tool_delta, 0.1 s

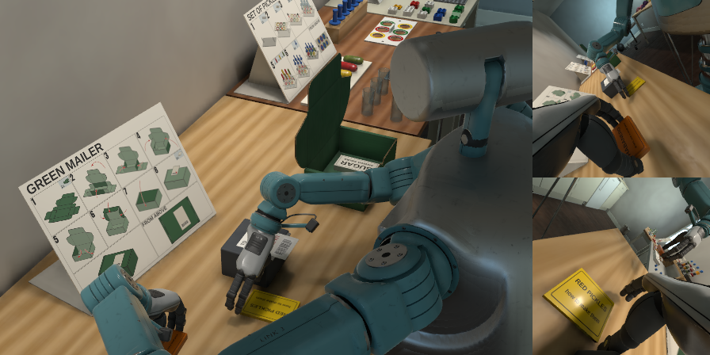R -43 1026 1120, -18 98 7, -43 -1 -90, 86, tips 13 -2 125, 21 99 125, 4 99 125. L -176 929 887, 0 100 0, -36 0 -93, 65, tips 15 -5 124, 21 -86 125, 4 -86 126. Base. Camera 1912, 0 55 83, 100 0 0

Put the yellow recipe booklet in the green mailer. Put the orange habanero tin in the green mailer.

R512499497500505498507t503493499i500500500m500500500 L501500500500500500485t501488500i500508500m500503499 B500500500
